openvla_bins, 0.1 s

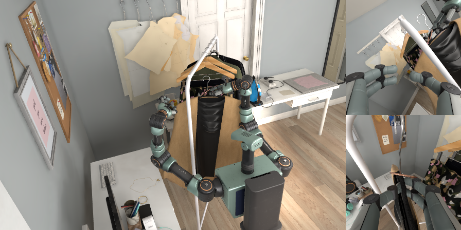R 247 -142 1746, -79 23 57, 39 -53 75, 0, tips 0 -8 144, 12 8 147, -12 3 144. L -16 -75 1594, 27 -47 84, 73 67 14, 22, tips 0 20 129, 12 -19 131, -12 -19 131. Camera 1545, -10 -84 -53

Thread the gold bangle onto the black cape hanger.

128 128 128 128 128 128 0 128 128 128 128 128 128 128 128 128 117 136 138 119 130 118 44 128 128 128 128 128 128 128 128 128
